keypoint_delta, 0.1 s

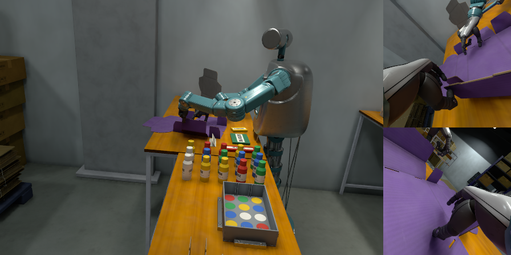R 84 626 1849, -31 94 -11, -89 -33 -31, 50, tips 15 2 124, 15 92 125, 6 44 74. L -23 552 1633, -6 98 21, 24 22 -95, 16, tips 17 -25 107, 17 -68 107, 6 -43 74. Base. Camera 658, 2 34 94, 100 -6 0

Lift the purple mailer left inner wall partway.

R501510501502502499495497497t503498500i500500500m499500500 L510482551503500487505506480t501500500i500500500m500500501
